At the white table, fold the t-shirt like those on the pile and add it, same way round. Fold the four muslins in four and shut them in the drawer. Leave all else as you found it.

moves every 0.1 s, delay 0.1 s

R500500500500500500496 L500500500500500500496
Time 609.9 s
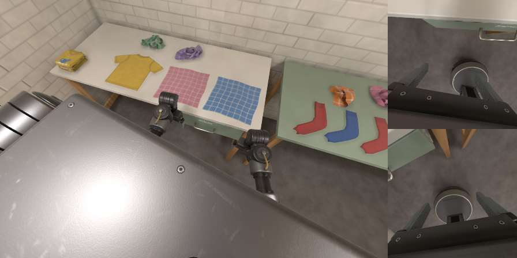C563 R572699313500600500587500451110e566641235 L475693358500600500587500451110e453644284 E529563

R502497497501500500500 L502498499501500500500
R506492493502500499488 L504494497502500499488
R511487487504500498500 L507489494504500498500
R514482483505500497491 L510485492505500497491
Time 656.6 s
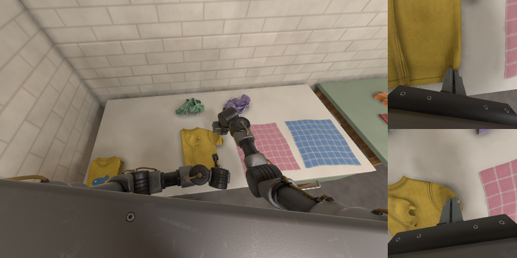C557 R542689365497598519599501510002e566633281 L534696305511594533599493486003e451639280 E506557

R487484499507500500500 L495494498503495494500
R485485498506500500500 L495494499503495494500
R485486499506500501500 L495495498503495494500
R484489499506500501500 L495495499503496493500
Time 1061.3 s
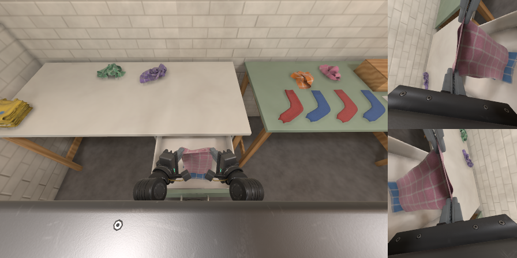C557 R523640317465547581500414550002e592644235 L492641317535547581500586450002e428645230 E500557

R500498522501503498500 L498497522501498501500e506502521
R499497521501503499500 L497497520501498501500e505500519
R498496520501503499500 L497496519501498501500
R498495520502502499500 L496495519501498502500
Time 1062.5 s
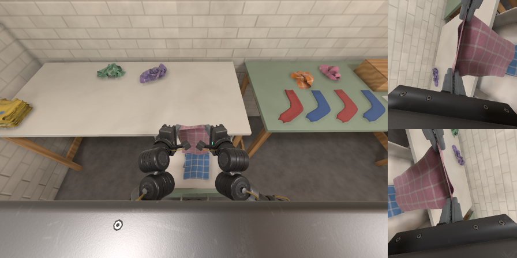C557 R518632342470542585500410544002e581644257 L487632341525543587500589455002e435645250 E500557

R492487513502501500500e482498514 L491487513502497502500
R490486511502500500500e487497515 L489487511502497501500
R489486510503499500500e490497514 L488486510503497501500
R489485509503498500500e488498512 L488485509503496502500
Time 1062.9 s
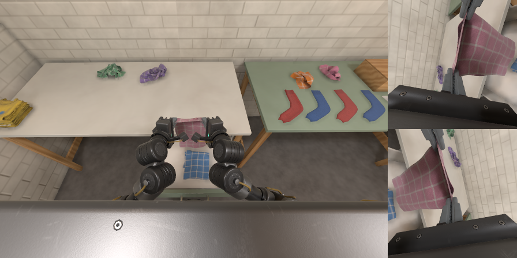C557 R514627347470540587501409542002e574643263 L483627347521541589501591458002e439645254 E500557

R489484508503498500500e486498511 L488484508502496502500
R489482508503498501500 L488483507502496501500e530498497
R488483507 L487483507503496501500e529497497
R487483507502499501500 L487484507503496502500e530497499
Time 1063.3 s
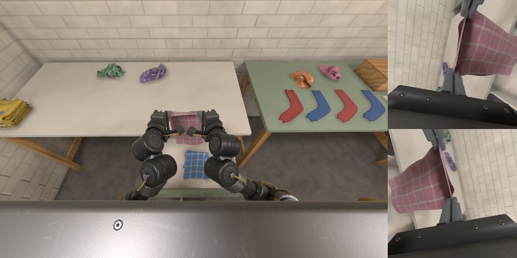C557 R509620350467536587500408538002e568642268 L478620350515539591501592461002e450644254 E500557

R487484508503499500500 L486484508503496502500e522496508
R488484510503498500500 L487484509502496501500e510496518
R489486510502499501500 L488486511502497501500e502495522
R489487511502499501500 L489487512502498501500e500495521
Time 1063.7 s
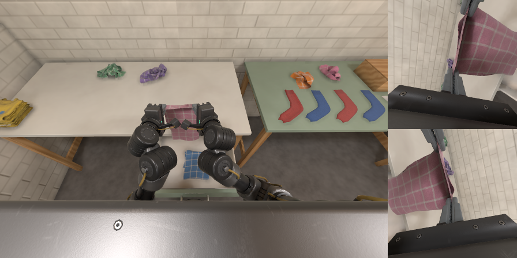C557 R504614353465533588500407535002e564640272 L473614353511536593501593464002e456643257 E500557

R489488512 L489488513e502496516
R490489513501500500500 L490489513e500497514
R492491513 L492491513501500500500e499497510
R494493511501500500500 L493493511e498499506
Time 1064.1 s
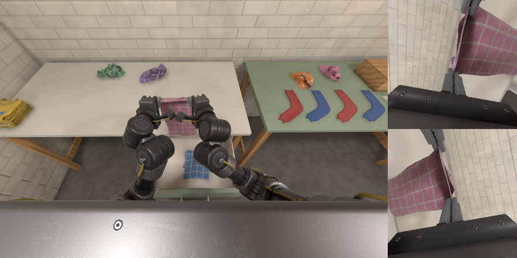C557 R499609359465531588500406534002e560637279 L468609359509534594500594466002e456641266 E500557

R496495509 L495495508e499500504
L497497504e498500502
R500499501 Le499501500
hold
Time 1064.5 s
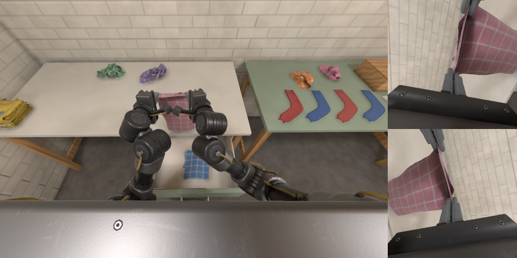C557 R498607362464531588500406533002e560636281 L466608362509533594500594466002e456641267 E500557

hold
hold
L500500500
hold
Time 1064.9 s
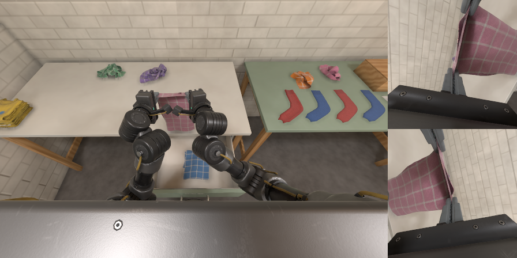C557 R498607362464531588500406533002e560636281 L466607362509533594500594467002e456641267 E500557

hold
hold
hold
hold
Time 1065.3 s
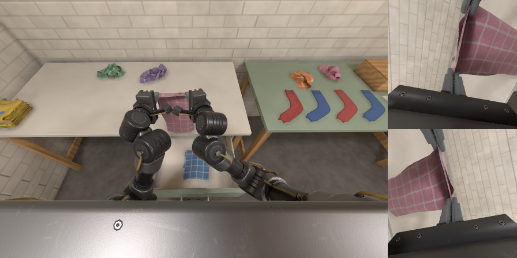C557 R498607362464531588500406533002e560636281 L466607362509533594500594466002e456641267 E500557

hold
hold
hold
hold
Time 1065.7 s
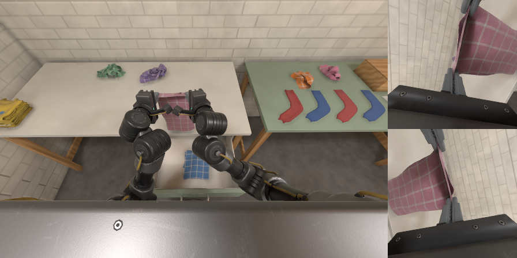C557 R498607362464531588500406533002e560636281 L466607362509533594500594466002e456641267 E500557

hold
hold
hold
hold
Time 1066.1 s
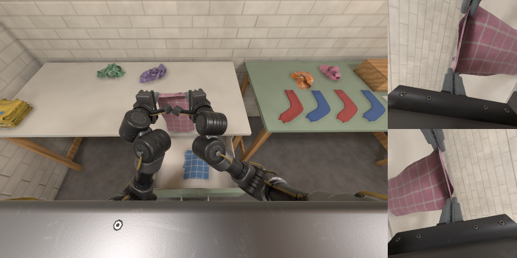C557 R498607362464531588500406533002e560636281 L466607362509533594500594466002e456641267 E500557

R500503502 L500502502
R500506505 L501505505
R499509508 L501507509
R499510511 L501510511
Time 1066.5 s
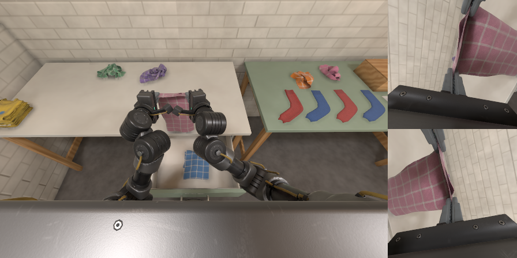C557 R498609364465531588500406533002e563636282 L467609364508533594500594466002e449641268 E500557

R499511513499500499500 L501511512499500501500
R500512513498500499500 L502511513
R500512513498500500500 L502511514498499500500
R501512514498501500500 L501512514498499500500
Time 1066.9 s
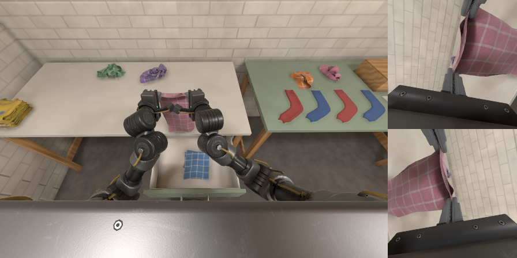C557 R497614369465533588500406535002e566636283 L467614369508535593500594465002e440641270 E500557

R500512514498501500500 L501512514498499500500
R500511514498501500500 L500512514498499500500
R500511514498500500500 L499511514498499501500
R501512514498501499500 L499511514498500501500
